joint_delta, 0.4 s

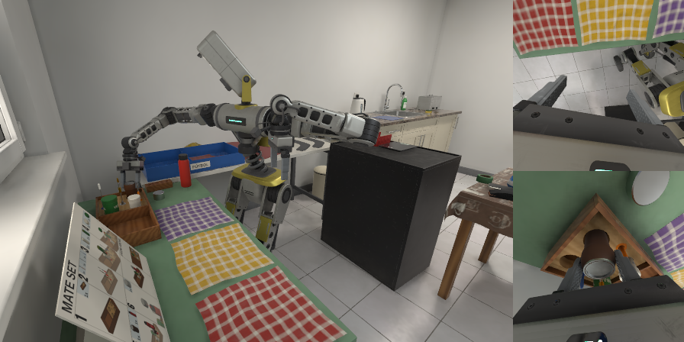R joints 52 85 -71 98 -86 53 151, 416 -430 103, 27 21 -94, -61 79 0, 56. L joints 96 91 -70 139 110 -107 11, 250 320 306, 0 0 -100, -64 -77 -1, 110. Torso joints 424. Base. Camera 902 746 592, -73 -58 -35, -62 78 -1

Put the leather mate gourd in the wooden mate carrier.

R478483488482492467493495
